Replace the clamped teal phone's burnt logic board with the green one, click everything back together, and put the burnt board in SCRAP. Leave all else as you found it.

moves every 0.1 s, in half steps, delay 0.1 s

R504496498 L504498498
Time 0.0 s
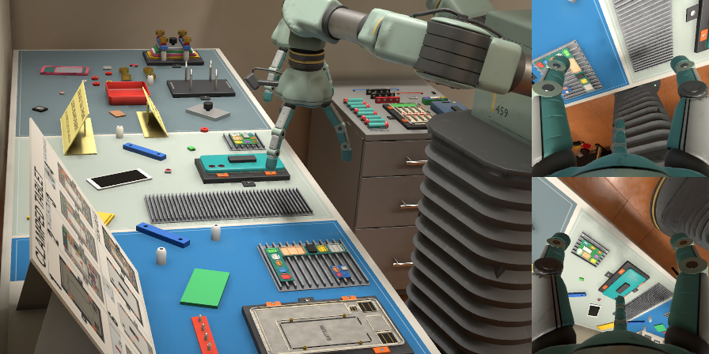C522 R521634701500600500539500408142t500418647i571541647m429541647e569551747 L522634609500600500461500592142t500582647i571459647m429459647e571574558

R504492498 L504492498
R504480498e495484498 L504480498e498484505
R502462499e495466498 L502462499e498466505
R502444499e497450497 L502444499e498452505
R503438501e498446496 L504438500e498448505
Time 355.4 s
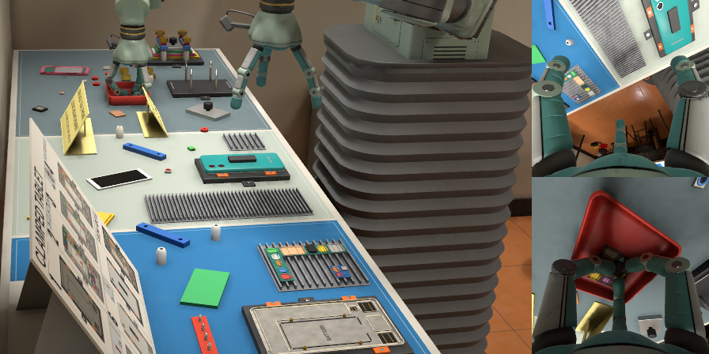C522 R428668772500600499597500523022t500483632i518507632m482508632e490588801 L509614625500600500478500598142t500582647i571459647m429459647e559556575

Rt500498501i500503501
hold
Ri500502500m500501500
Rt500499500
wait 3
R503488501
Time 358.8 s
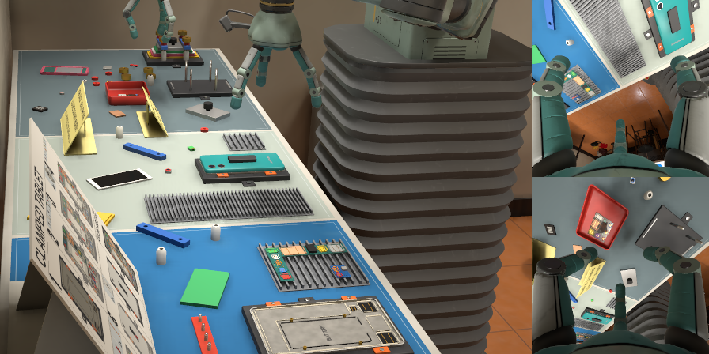C522 R440628776500600499597500523074t500455647i539523646m461523646e499565815 L509614625500600500478500598142t500582647i571459647m429459647e559556575

done
